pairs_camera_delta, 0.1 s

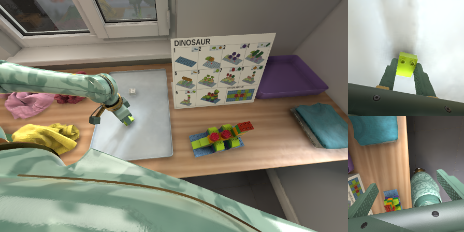R 558 10 168, 0 49 87, 24 85 -47, 110. L -220 15 535, 1 48 88, -72 -60 34, 31. Base. Camera 508, 0 -48 -87

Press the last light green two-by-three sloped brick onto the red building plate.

R: position x=+0 y=+0 z=+0 | L: position x=+11 y=-15 z=-24 rotation rx=+0.0 ry=+0.2 rz=+0.4 grip=-10 | base forward=+0 left=+0 turn_left=+0.0
